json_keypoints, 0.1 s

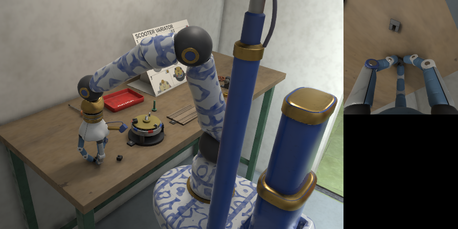R 366 227 19, 0 0 -100, -28 96 0, 16, tips 0 -16 146, 14 8 146, -14 8 146. Base. Camera -329 700 667, 55 -67 -50, -75 -66 6
{"arm": {"points": [365.3, 226.6, 138.9, 370.9, 210.0, 18.8, 360.8, 244.4, 19.0], "thumb": [0.0, -15.9, 146.3], "index": [13.7, 7.7, 146.2], "middle": [-14.1, 7.8, 146.2]}, "base": [0.0, 0.0, 0.000]}

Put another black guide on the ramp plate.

{"arm": {"points": [365.3, 226.6, 138.9, 368.8, 217.2, 18.9, 362.9, 237.2, 19.0], "thumb": [0.0, -10.1, 144.3], "index": [7.6, 4.4, 143.2], "middle": [-7.9, 4.4, 143.3]}, "base": [-0.1, 0.0, 0.000]}
